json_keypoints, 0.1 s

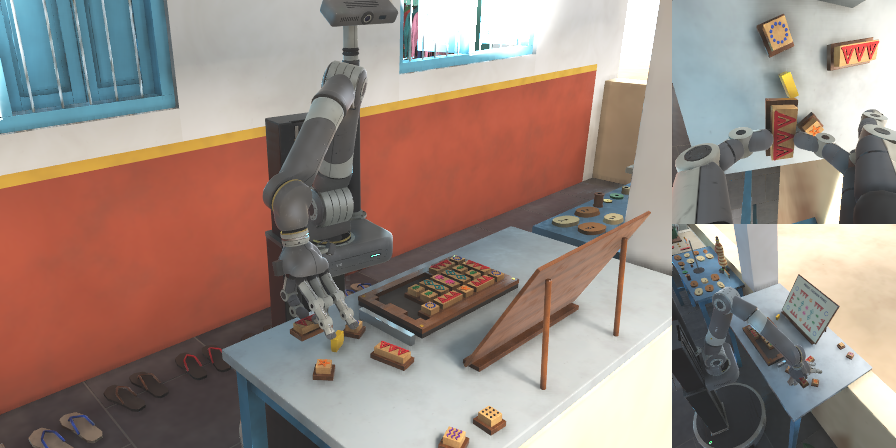R 479 -292 965, 24 4 -97, 96 16 24, 24, tips 0 -25 158, 30 107 171, 0 22 161, -30 106 170. Base. Camera 1534 -842 1652, -80 47 -36, 51 86 -2
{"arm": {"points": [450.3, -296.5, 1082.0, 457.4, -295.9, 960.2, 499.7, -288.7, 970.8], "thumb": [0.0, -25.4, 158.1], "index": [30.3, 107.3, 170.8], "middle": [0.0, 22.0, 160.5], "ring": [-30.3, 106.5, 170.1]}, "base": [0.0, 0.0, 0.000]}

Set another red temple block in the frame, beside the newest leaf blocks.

{"arm": {"points": [447.8, -255.3, 1085.1, 460.0, -249.6, 965.0, 486.1, -237.6, 971.8], "thumb": [0.0, -19.7, 155.8], "index": [30.3, 108.9, 169.2], "middle": [0.0, 12.0, 156.5], "ring": [-30.3, 98.5, 175.1]}}
